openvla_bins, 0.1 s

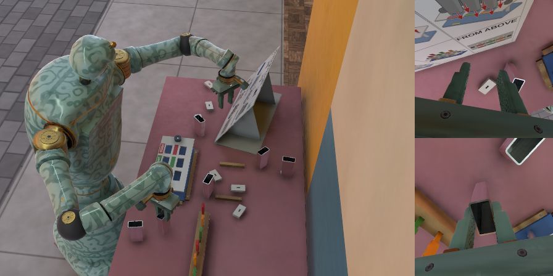R -150 262 1591, -1 70 71, -84 -40 37, 25. L 74 -144 1916, -1 71 71, -78 44 -45, 38. Base. Camera 2244, 1 -71 -71

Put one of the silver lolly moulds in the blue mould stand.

130 110 130 128 122 122 3 128 128 128 128 128 128 89 128 128 128
